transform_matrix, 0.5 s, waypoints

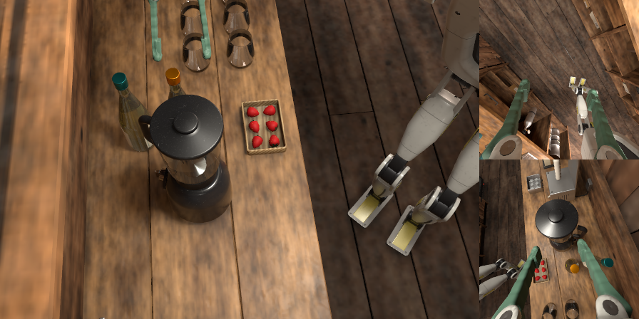R 585 -541 439, 43 39 -81, 67 -74 0, 80. L 471 440 433, 0 0 -100, 0 -100 0, 124. Camera 983 -74 1204, -34 -27 -90, -63 78 0
right matrix: 0.599 0.674 0.433 0.585 0.547 -0.739 0.394 -0.541 0.585 0.001 -0.811 0.439; gripper: 0.080
left matrix: 1.000 -0.001 0.000 0.471 -0.001 -1.000 -0.001 0.440 0.000 0.001 -1.000 0.433; gripper: 0.124

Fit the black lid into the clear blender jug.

right matrix: 0.603 0.675 0.424 0.559 0.550 -0.737 0.391 -0.565 0.577 -0.003 -0.817 0.440
left matrix: 1.000 -0.001 0.000 0.471 -0.001 -1.000 0.000 0.440 0.000 0.000 -1.000 0.433
